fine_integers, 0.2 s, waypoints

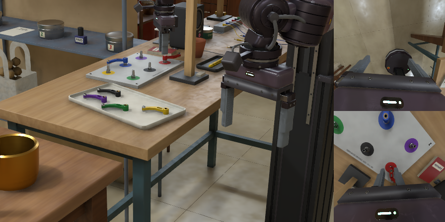R -74 -552 61, 0 0 -100, -51 -86 0, 26. L 472 217 182, 0 0 -100, 0 -100 0, 110. Base. Camera 1220 732 578, -66 -65 -38, -70 71 2
-7378,-55189,6120,30287,-8272,-14,2574,47202,21706,18220,-31405,0,21,11000,0,0,0

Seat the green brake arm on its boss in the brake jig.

-3516,-54801,7451,30026,-9195,-35,2574,47232,21715,18203,-31416,0,13,11000,-1,-3,1
